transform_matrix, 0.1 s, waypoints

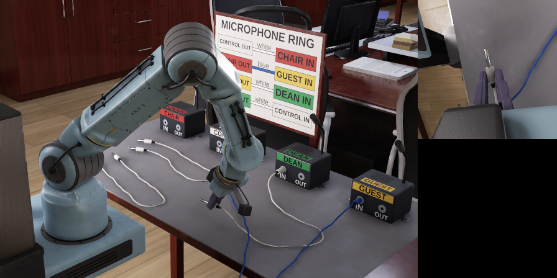R 351 -166 66, -2 46 -89, 100 6 0, 12. Base. Camera -639 -1116 814, 66 64 -39, 70 -71 1
matrix: -0.052 0.998 -0.024 0.351 0.886 0.057 0.461 -0.166 0.461 0.003 -0.887 0.066; gripper: 0.012
base: 0.000 0.000 0.000

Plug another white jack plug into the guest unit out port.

matrix: 0.291 0.944 0.154 0.412 0.839 -0.329 0.433 -0.230 0.460 0.003 -0.888 0.087; gripper: 0.000
